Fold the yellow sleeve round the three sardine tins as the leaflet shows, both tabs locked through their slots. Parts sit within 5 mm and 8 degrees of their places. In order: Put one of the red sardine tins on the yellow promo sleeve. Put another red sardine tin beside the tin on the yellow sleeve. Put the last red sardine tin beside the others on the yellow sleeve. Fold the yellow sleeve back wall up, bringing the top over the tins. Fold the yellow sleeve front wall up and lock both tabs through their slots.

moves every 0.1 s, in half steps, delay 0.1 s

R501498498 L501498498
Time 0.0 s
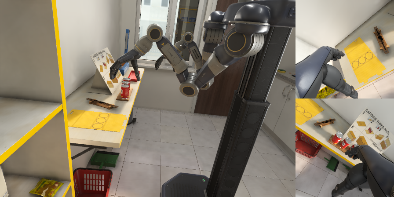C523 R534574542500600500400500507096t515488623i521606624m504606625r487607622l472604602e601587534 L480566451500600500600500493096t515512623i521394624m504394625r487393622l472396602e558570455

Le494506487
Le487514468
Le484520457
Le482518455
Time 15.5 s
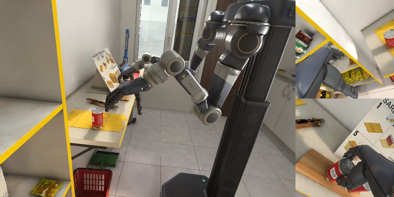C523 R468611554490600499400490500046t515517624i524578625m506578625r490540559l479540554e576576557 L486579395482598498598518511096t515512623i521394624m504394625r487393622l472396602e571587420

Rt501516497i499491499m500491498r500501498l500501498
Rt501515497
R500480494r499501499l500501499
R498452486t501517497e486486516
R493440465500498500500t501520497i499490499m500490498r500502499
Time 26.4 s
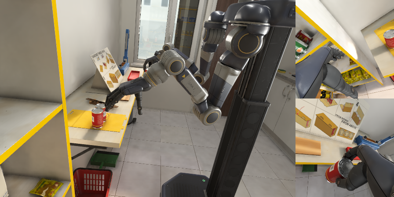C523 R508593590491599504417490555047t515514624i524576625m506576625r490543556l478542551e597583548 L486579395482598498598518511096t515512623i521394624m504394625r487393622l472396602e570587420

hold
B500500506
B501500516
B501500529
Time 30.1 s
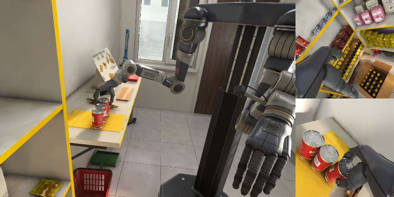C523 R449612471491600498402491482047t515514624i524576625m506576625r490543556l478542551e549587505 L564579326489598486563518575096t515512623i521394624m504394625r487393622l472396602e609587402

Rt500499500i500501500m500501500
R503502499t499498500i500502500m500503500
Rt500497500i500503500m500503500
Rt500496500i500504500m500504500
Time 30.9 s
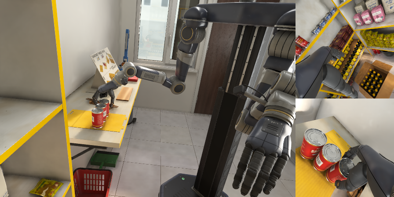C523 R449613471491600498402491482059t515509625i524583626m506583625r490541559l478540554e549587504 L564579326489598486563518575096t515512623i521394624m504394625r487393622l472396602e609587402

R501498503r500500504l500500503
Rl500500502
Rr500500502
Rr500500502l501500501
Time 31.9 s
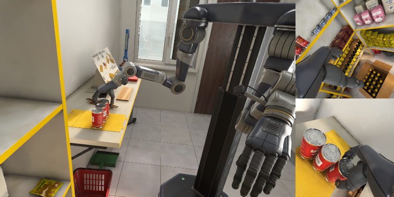C523 R449613471491600498402491482058t515510624i524584626m506583625r490540566l479539559e549587504 L564579326489598486563518575091t551489624i522382619m504383624r487388620l472395602e609587402

Lt485436462m500482487l491485486
Lt478466479i501494494m500490491r498490492l494489489
Lt488490495i501497496m501493493r499492492
Lt493496499i501497496r499494493l498496496
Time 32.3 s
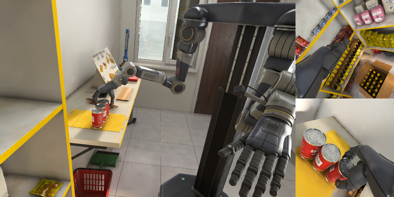C523 R449613471491600498402491482058t515510624i524584626m506583625r490540566l478539560e549587504 L564579326489598486563518575030t563400576i526359600m504351607r483361604l462383592e609587402

R502480501 L490504515500506500500m500498498l498495494
R502448501e474492523 L468514538499514502500i500499499
R482436495503500499500e440480540 L452522560499522502500
R448446483504502497500e396462546 L441528575499526502500t501500500
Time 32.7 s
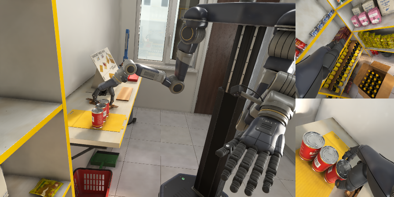C523 R449608471491600498402491482058t515510624i524584626m506583625r490540566l478539560e547586506 L561581330487598487567518572030t556396574i527356596m504347602r482355597l460379588e611587404

R419468473505504496500 L436528581501528503500
R405492469506504494500 L437528584501528503500t499500500
R404518467503504495500 L440528586499528502500t497499500
R411538471502504496500 L445526589499530502500t496499500
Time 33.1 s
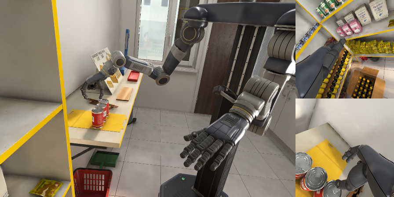C523 R433601466495600502401495484058t515510625i524584626m506583625r490540566l478539559e523577513 L547587348484598490580519557030t557397574i527356597m504347602r482355597l460379588e620589410

R420556475504502497500 L449522591501530503500t499499500
R425566478503502499500 L449522591501528503500
R435568481503502499500 L447524590501528503500l501500500
R449558486503502499500 L447522590501528503500
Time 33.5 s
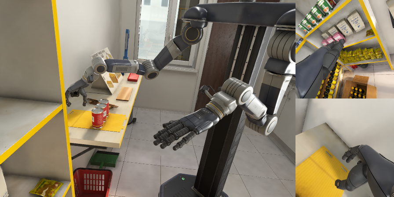C523 R414612460498600504401499486058t515510625i524584626m506583625r490540566l478539559e507567505 L534592368481598493591520537029t555396574i527356597m504347602r482355597l460379587e625589411

R469540495 L447522590501528503500
R489518499 L449522591501528503500l499500500
L451520592501528503500l499497496
L449520591500528504500
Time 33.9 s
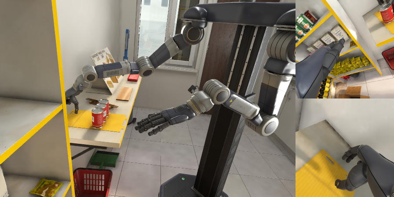C523 R406621457499600505401500487058t515510625i524584626m506583625r490540566l478539559e501563498 L521598388479598498596521517029t555396574i527356597m504347602r482355597l461380589e624589410

L447522590500528504500
L447522590501528503500
L447520590501528503500
L449520591501528503500
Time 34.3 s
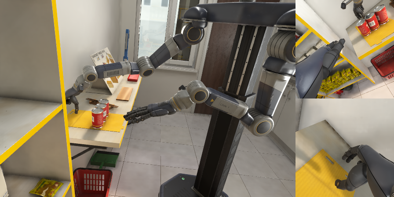C523 R406621458499600505401500487058t515510625i524584626m506583625r490540566l478539559e501563498 L509603408477597502597523496029t555396574i527356597m504347602r482355597l461379588e618588409

L450520589501526503500
L450520589501528503500
L449520591500528504500
L447522590500528504500e438484514
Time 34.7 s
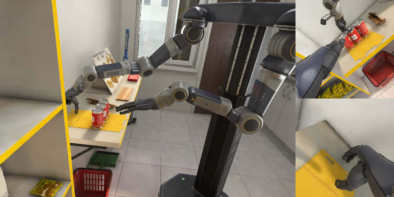C523 R406621458499600505401500487058t515510625i524584626m506583625r490540566l478539559e501563498 L497608429477597507594524475029t555396574i527356597m504347602r482355597l461380588e607587409

Re495494502 L451520583501526503500
L460514570501520503500
L475508546501514503500
L492502519
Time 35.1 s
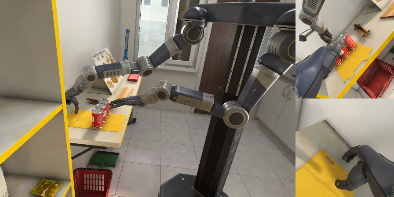C523 R406621458499600505401500487058t515510625i524584626m506583625r490540566l478539559e501562499 L486612447477597511587525458029t555396574i527356597m504347602r482355597l461380588e594583412

hold
L504498497
R504498500
Rt504502500i500503500m500501500
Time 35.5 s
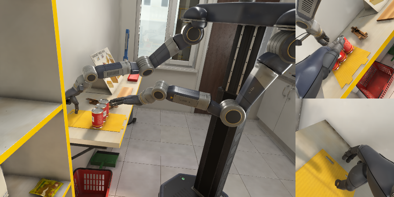C523 R406621458499600505401500487058t515510625i524584626m506583625r490540566l478539559e501562499 L485613450477597512586526455029t555396574i527356597m504347602r482355597l461380588e593582412

Rt530519499i501519497m500511501r500500505l500500501
Rt550542486i502539488m500534499r498509535l500500514
Rt548562468i502545481m499553488r494552553l493523541
Rt517569456i502537477m498552478r492596529l481566536
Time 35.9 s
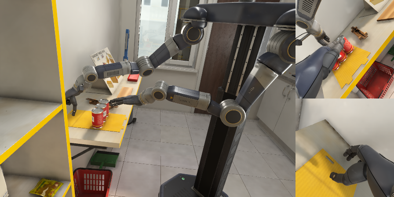C523 R406621458499600505401500487058t547528623i525605622m506598627r490539578l479538564e501563499 L485613450477597512586526456029t555396574i527356597m504347602r482355597l461380588e593582412

Rt489556461m498534479r495587499l481579509
Rt485529479i500509491m499514489r499547482l488553488
Rt492508494i500500499m500503497l498518489
Rt499500501i498483511m500490508r501499500
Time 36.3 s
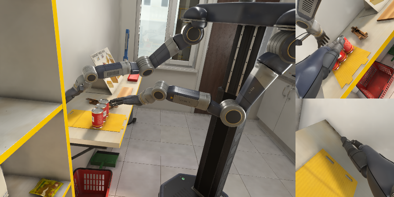C523 R406621458499600505401500487030t562601574i527641599m505652604r483636606l460614593e501563499 L485613450477597512586526456029t555396574i527356597m504347602r482355597l461380588e593582412

Rt503497503i497459514m500466516r502480509l502492505
Rt503495505i497451505m500446510r503458509l505474508
Rt503496503i498461494m500451499r503451499l507460502
Rt503497501i500481494m500472493r502464492l506466496
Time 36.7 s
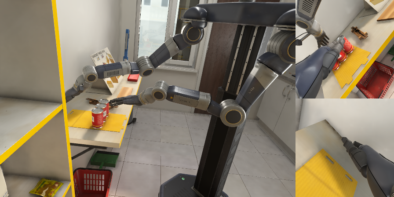C523 R406621458499600505401500487000t563599577i524601613m505615620r485615614l462605598e501563499 L485613450477597512586526456029t555396574i527356597m504347602r482355597l461380588e593582412

Rt502499500i500493497m500490496l503480492
Rt500499501i500497498m500494497
hold
R504510500m500498498
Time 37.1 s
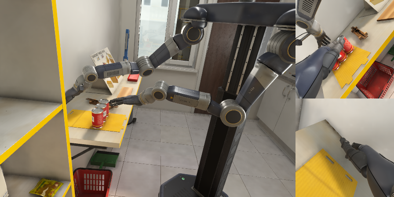C523 R406621458499600505401500487000t565596579i523581606m505586613r487579606l468570592e501563499 L485613450477597512586526456029t555396574i527356597m504347602r482355597l461380588e593582412

R506530501
R506542501
R506540501
R510528499500500500500
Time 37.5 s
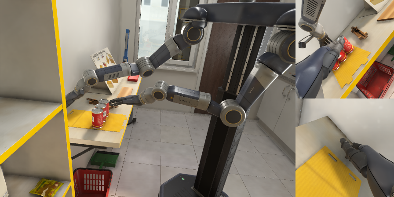C523 R407627458499600505401500487000t564596579i523580605m505584611r487579606l468569591e501563497 L485613450477597512586526456029t555396574i527356597m504347602r482355597l461380588e593582412

R514512499
R516500500
R515500501
R512500499
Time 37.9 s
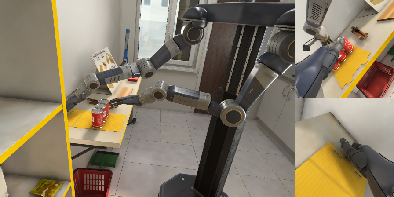C523 R409631458499600505401500487000t564596579i523580605m505585610r487579606l468569591e503565497 L485613450477597512586526456029t555396574i527356597m504347602r482355597l461380588e593582412

R512500499
R518500501
R528500499m501497501
R534500500
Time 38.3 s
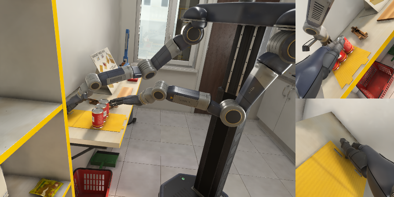C523 R411631458499600505401499487000t564596579i523580605m504586611r487579606l468569591e505567498 L485613450477597512586526456029t555396574i527356597m504347602r482355597l461380588e593582412

R537500499m500497501
R537502499m500497500
R535502498
R528502499 L501506498
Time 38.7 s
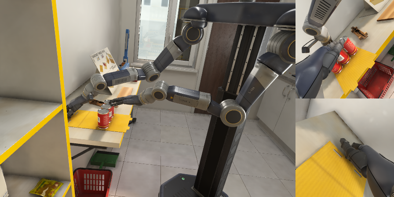C523 R417631458498600505401499487000t564596579i523580605m505585611r487579606l468569591e510571501 L485613450477597512586526456029t555396574i527356597m504347602r482355597l461380588e593582412

R521500500 L502518496499502502500
R514500499m500498501 L503530495
R512500499 L506536497
R510500499 L507528499500500500500
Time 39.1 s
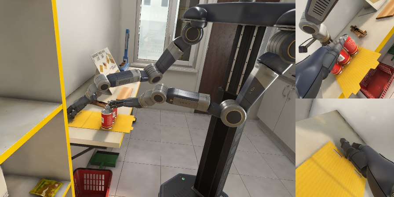C523 R421631457498600505401499487000t564596579i523580605m505585611r487579606l468569591e514573503 L485617449477597512585526455029t555396574i527356597m504347602r482355597l461380588e593582412

R509496500e495496504 Lm500501501r500500501
R507486499m500495499e494494506 Lr500501502
R507472499e494496506
R512456499m500493498 Lm501504505l499498496
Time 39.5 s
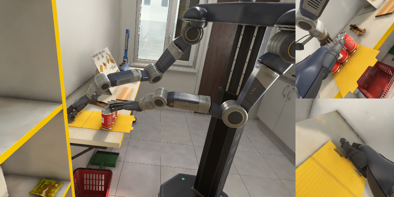C523 R422630457499600505401500487000t564596579i523580605m505587613r487579606l468569591e513573504 L485620449475596512585528455031t555396574i527356597m504344598r482353596l461379588e594582412

R517444498 Lm501505506r500503503l499497496
R523440499m501492497 Ll499497495
R529442497 Lm500506507l499498497
R533448497m501491497 Ll500501500
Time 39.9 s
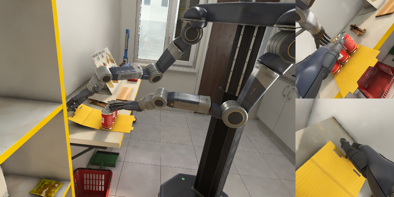C523 R424619457498600505401499487000t564596579i523580605m504587612r487579606l468569591e514573506 L485619449475596513585528455030t555396574i527356597m505344599r482354596l460378587e594583412

R538452498 Lm500506507
R519468499m500491498 Lm500507507l500498497
R481492501 Ll499496495
R452514501 Lm500507507r500502502
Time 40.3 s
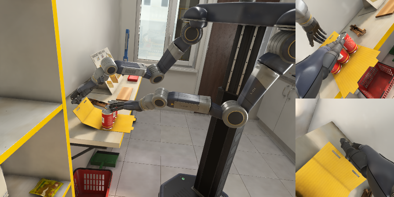C523 R429609457499600505401499487000t564596579i523580605m505581610r487579606l468569591e516574507 L485619449474596513585529455030t555396574i527356597m504345600r482355597l461381589e594583412

R440532502m500503501
R452548501m500506502 Lm500507508r500502502l500501500
R477564501e488492489
R495564502m500503501 Lr500502503
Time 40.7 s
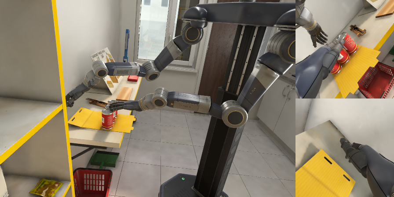C523 R418616458500600506401501487000t564596579i523580605m505581610r487579606l468569591e509570504 L485619449474596513585529455030t555396574i527356597m504346600r482355597l460379588e594583412

R500554500 L507510499m500507508l499496495
R503534499 Lr500502502l499495494
R503514499
Lm500508508l500498497
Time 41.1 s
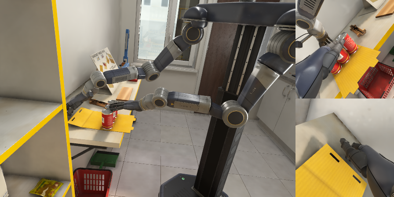C523 R417628458499600505401500486000t564596579i523580605m505584611r487579606l468569591e509570502 L485619449474596513585529455030t555396574i527356597m504346601r482355598l460379588e595583412

Lr500501502l500501500
hold
Lm500508509l499498497
Lr500503503
